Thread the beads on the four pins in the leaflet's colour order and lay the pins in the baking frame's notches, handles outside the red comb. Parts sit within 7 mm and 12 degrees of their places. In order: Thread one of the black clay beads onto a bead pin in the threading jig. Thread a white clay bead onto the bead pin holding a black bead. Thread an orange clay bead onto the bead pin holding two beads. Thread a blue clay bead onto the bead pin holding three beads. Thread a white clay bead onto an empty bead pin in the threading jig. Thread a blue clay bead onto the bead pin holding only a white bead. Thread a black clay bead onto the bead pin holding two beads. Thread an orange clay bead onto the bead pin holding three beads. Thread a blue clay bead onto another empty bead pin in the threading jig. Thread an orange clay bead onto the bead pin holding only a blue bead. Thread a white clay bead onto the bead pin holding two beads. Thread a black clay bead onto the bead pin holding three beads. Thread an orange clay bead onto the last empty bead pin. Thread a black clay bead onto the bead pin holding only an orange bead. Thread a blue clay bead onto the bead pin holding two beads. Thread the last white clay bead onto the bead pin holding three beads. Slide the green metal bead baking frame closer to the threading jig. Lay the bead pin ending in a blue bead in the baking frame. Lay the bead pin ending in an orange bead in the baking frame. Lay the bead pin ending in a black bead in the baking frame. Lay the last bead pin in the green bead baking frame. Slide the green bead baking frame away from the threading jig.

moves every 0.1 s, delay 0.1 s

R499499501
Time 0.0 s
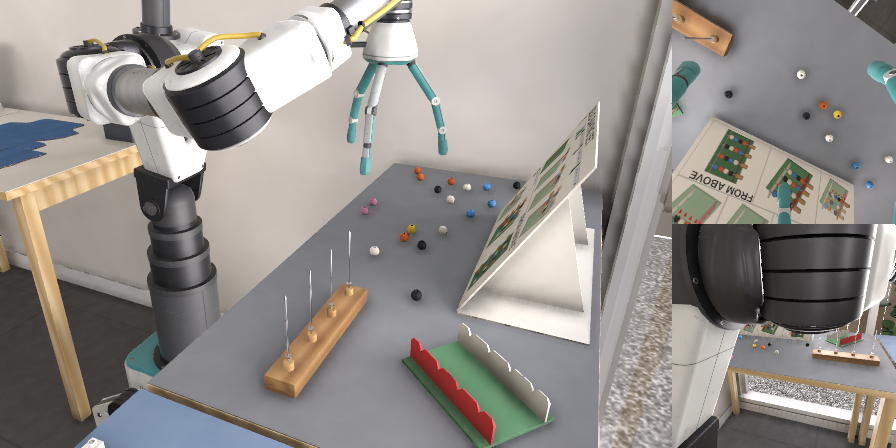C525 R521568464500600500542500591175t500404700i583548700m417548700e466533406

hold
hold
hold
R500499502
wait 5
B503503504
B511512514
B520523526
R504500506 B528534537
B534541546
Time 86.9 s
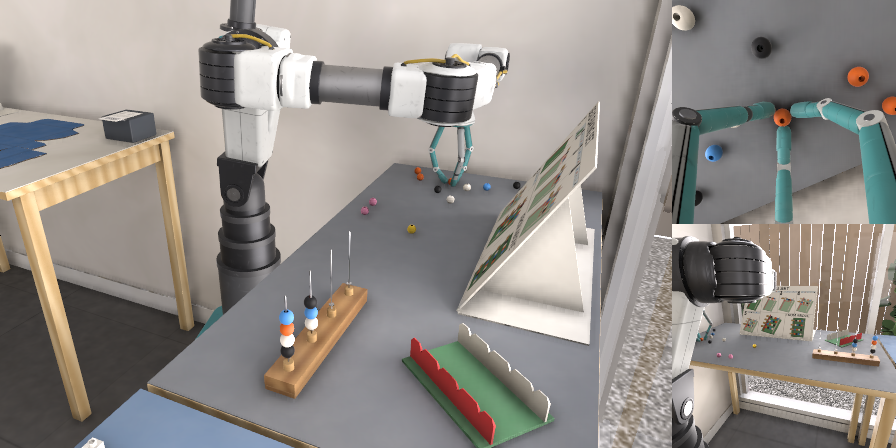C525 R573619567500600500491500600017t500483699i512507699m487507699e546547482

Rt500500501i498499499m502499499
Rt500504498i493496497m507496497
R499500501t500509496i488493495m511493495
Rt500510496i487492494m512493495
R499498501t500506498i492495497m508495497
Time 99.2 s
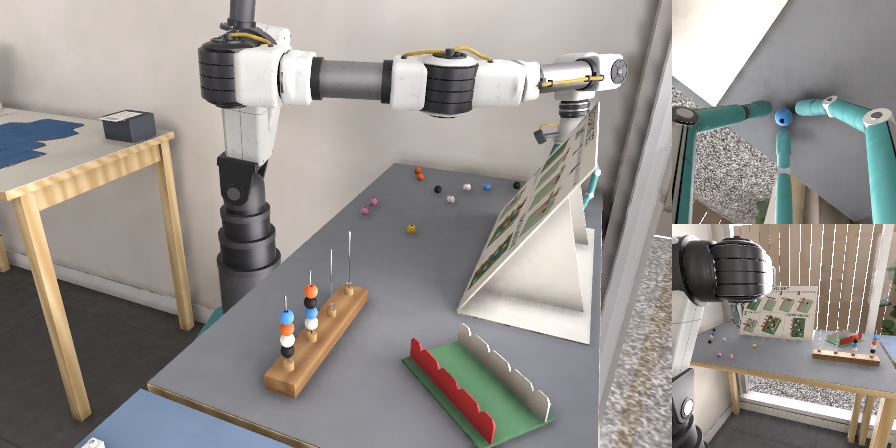C525 R630619520510598486527511596027t500480699i517510699m483510699e546543484

hold
R499499501t500504500i496498500m504498500
hold
Rt500504500i496498500
Rt500504500i496498500m504498500
Rt500504500i496498500
Rt500500501i496497500m504498500
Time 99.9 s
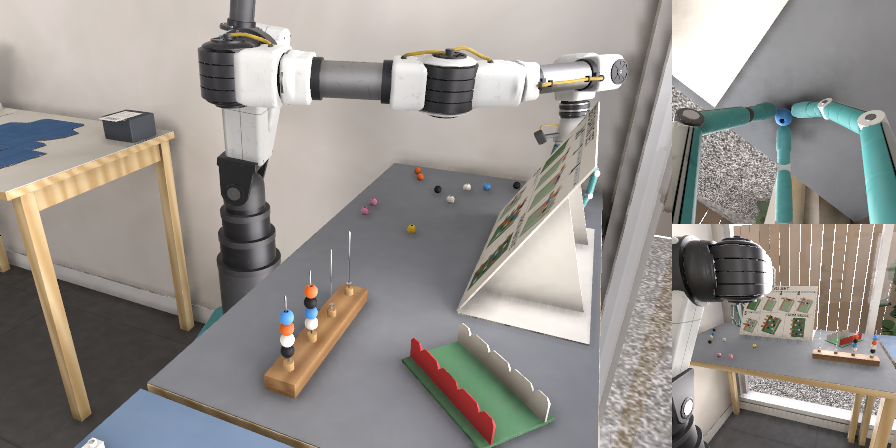C525 R630619520510598486527511596016t500486699i512507699m487507699e546544484

Rt500503499i496497498m504498498
Rt500508497i491495496m509495496
Rt500512495i487493494m513493494
Rt500510496m512492495
R499498501i488492495
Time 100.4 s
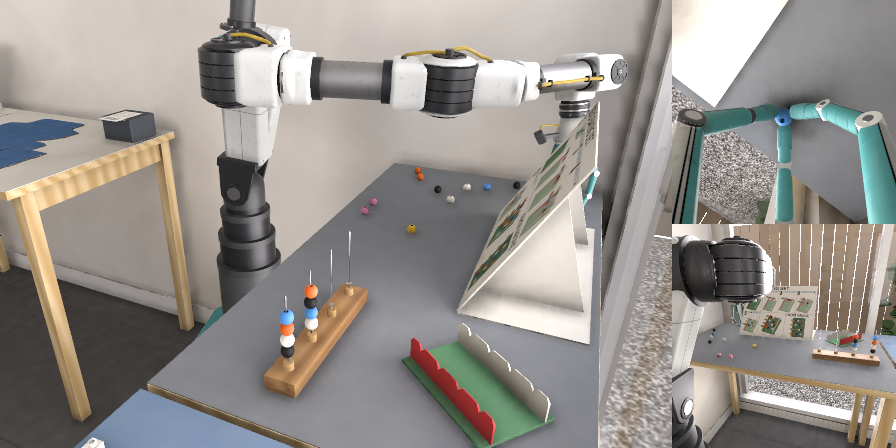C525 R630619520510598486527511596013t500487699i511507699m489507699e546544484

R499496501
R498491502
R497484504
R493475511501499500500
R489466521501497500500
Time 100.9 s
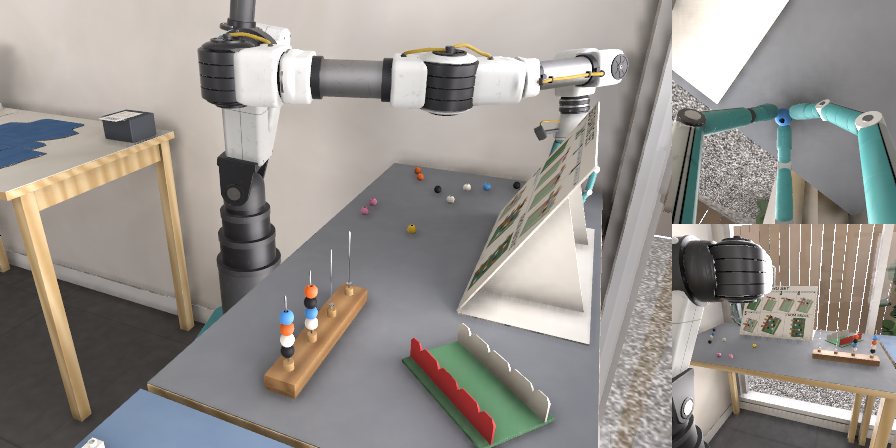C525 R630616521510598486527511596013t500487698i510507699m489507699e546542483

R482460532500494500500
R474459541500491500500
R463461538500488500500
R453464524500486500500
R446469502500485500500
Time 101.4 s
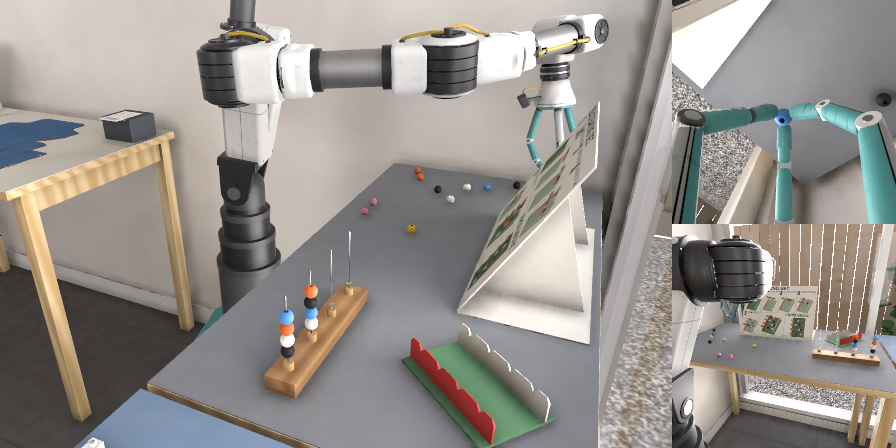C525 R620600534512599488516510598013t500487698i510507699m489507699e546535483

R444476481500486501500
R445484465500487501500
R448489455500489501500
R450491450500489501500
R450493449500490502500
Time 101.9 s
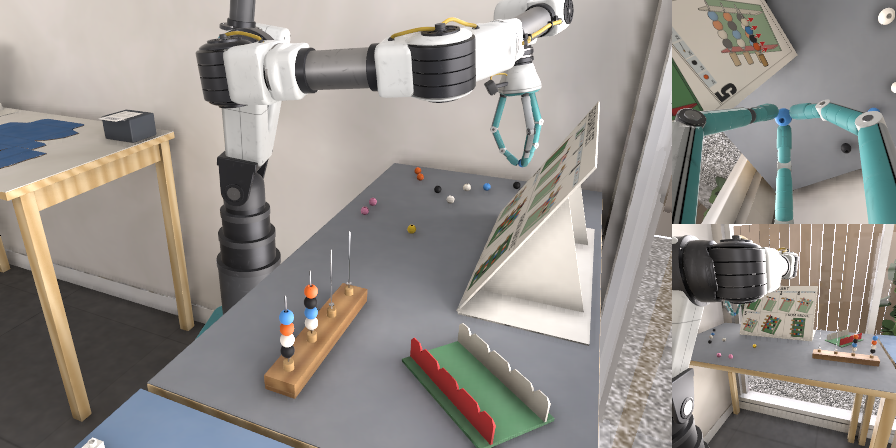C525 R599592524515598490497510599013t500487698i510507699m489507699e539532460

R451493449500490502500e463500440
R451494449499490501500i489491495m511491495
R451493450499490501500
R451493450499490501500
R451493450500490501500
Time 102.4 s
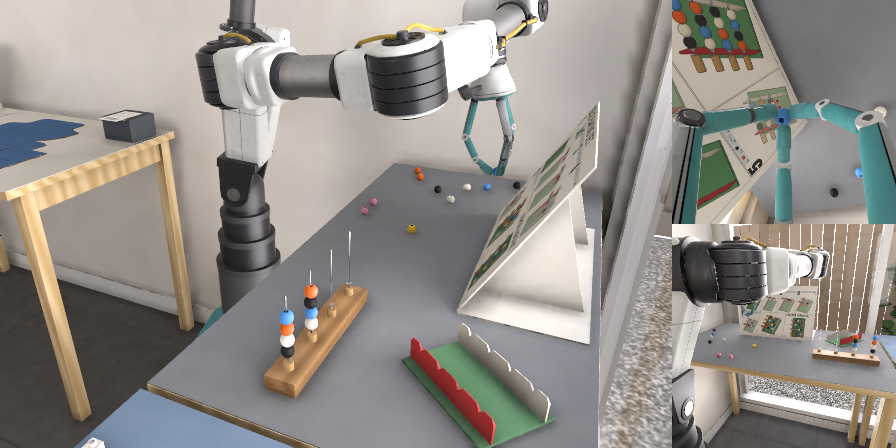C525 R579590502516598492482511598013t500487699i511506699m489506698e523532435

R451493450500490501500
R451494449500490501500
R451493450499490501500
R452493450499490501500
R452493450499490501500e427503467
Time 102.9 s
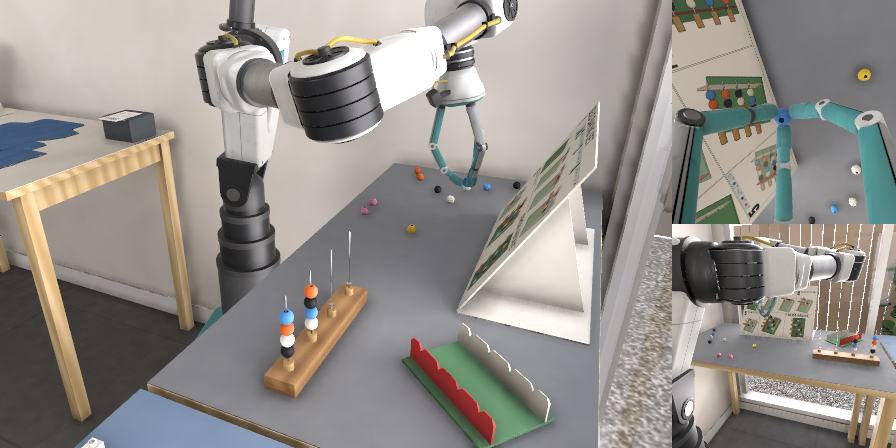C525 R559587481517598495468511594013t500486699i511506699m489506698e499534415

R452493450500490501500
R452493450500490501500
R451493450500490501500
R452493450499490501500
R451492451499490501500
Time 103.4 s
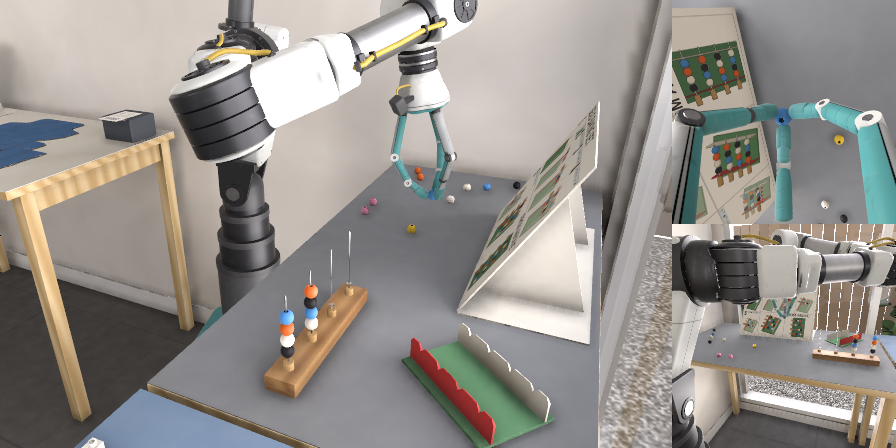C525 R539585459517598498454510588013t500486699i511506699m489506698e467536403

R451493451499490501500
R452493450500490500500
R452493450500490500500e420512511
R452492450500490500500m510491496e425513516
R452492450499490500500
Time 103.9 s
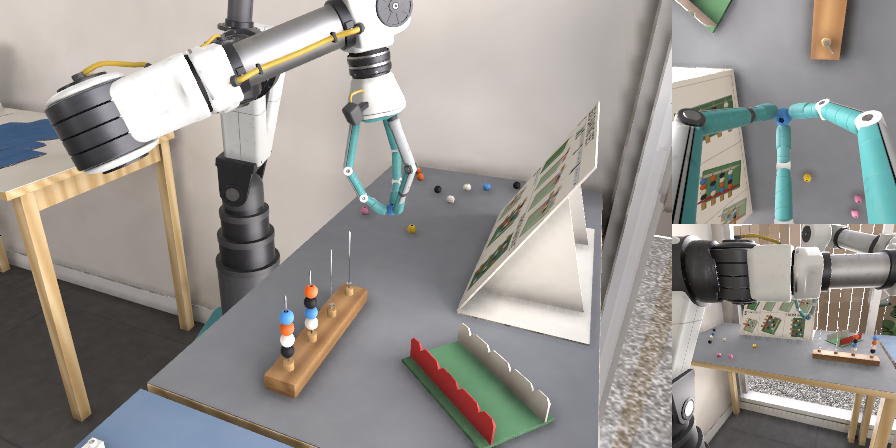C525 R519582438517598500442510581013t500486699i511506699m489506698e433539403

R454493452499490501500
R456493455499491501500
R463494463499492501500
R472496472499494500500e468499516
R482497483e477495512
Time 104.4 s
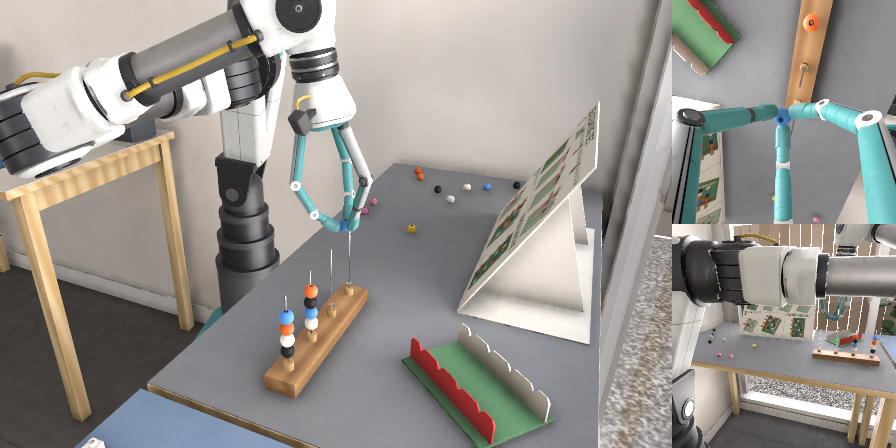C525 R501580419517599502432510572013t500486699i510506699m489506699e409543411

hold
hold
hold
hold
R498504501
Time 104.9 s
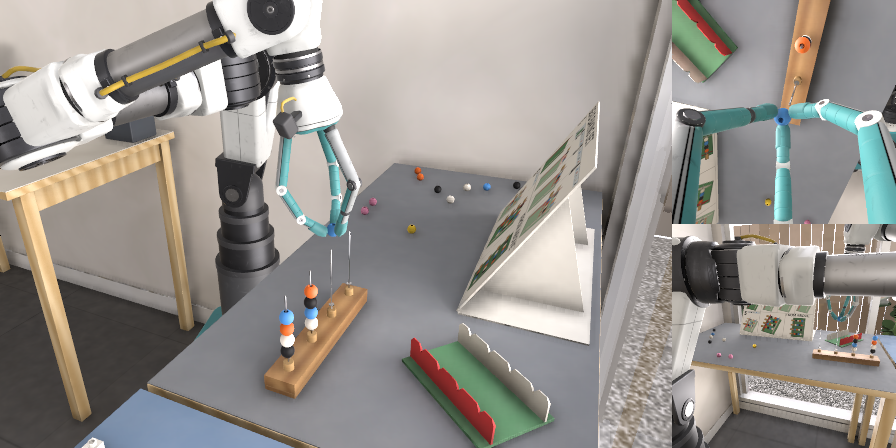C525 R498580416517599502430511571013t500486699i510506699m489506699e403542414

R498510502
R497515502
R498517502
R498519502
R499522501
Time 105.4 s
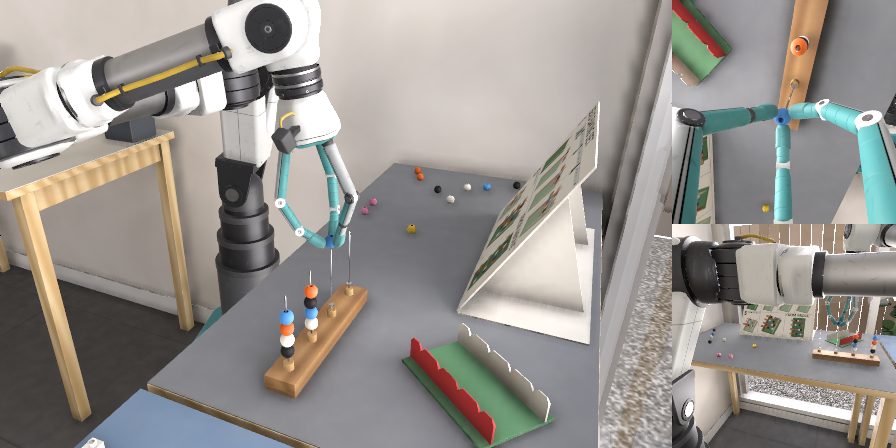C525 R498585416517599502430511571013t500486699i510506699m489506699e401542415

R499531501e491504506
R499539501e489505507
R500543501e491505506
R499541502
R499533502
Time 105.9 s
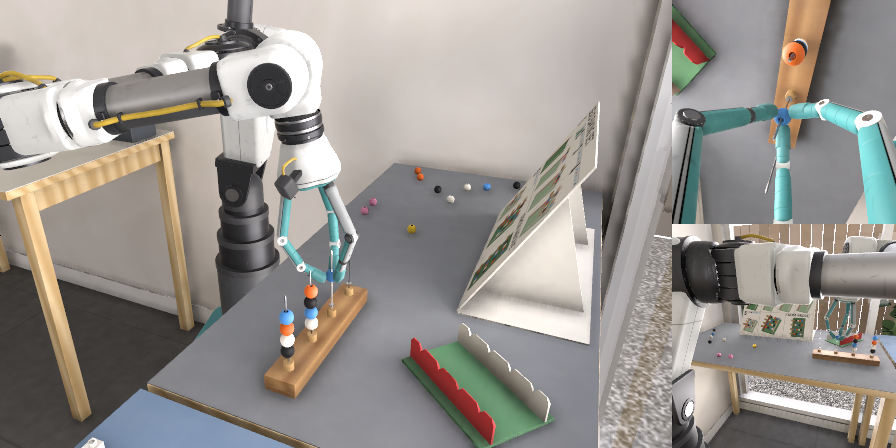C525 R497600416517599502430510571013t500486699i510506699m489506699e398543417

R499523502
R499512501
hold
hold
hold
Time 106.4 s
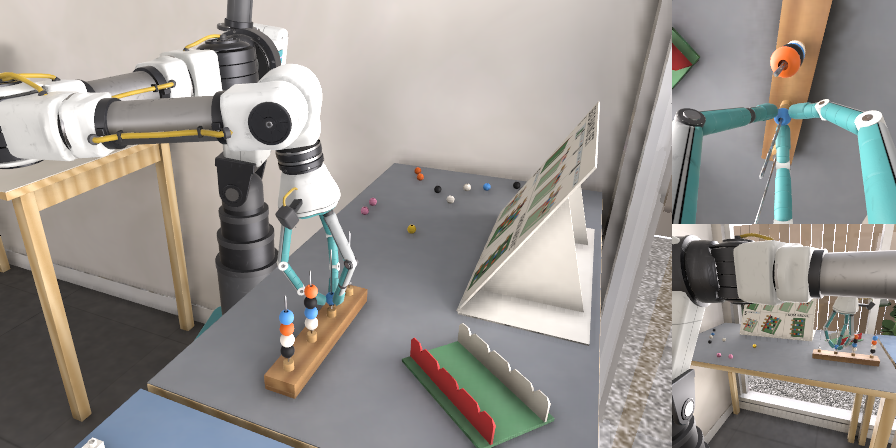C525 R497608416517599502430511571013t500486699i510506699m489505699e396543418

R500498501t500508498i492493497m508494497
R500496501t500503499i497498499m503498499
R500490501t500499500i501500500m499500500
R499481501t500499500i501501500m499501500
R499466501t500499500i501501500m498501500e503501498
R499451502t500498500i502501500m498501500e508501495
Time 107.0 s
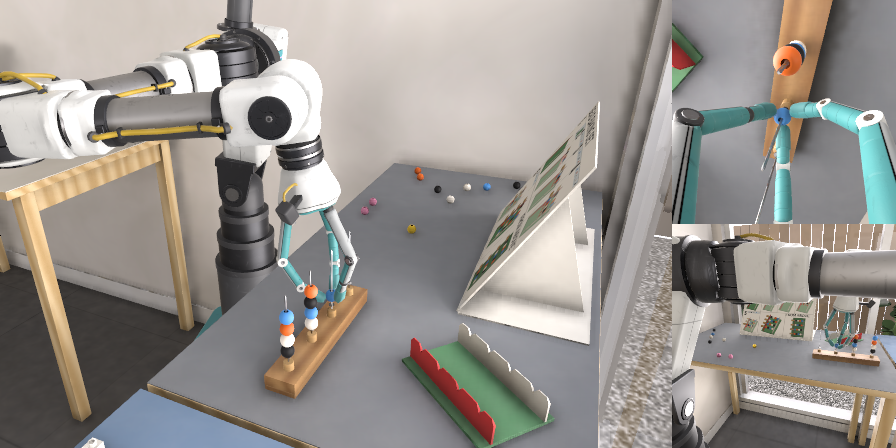C525 R498605416517599502430511571016t500484699i512507699m487507699e396543418

R502439506t500497500i503501500m497501500e514499491
R504437514501501501500i504502500m497502500e521495487
R510450532501502502500t500498500i503502500e529493483
R517468550501504502500i502502500m499502500e537495480
R521485563500505502500t500499500
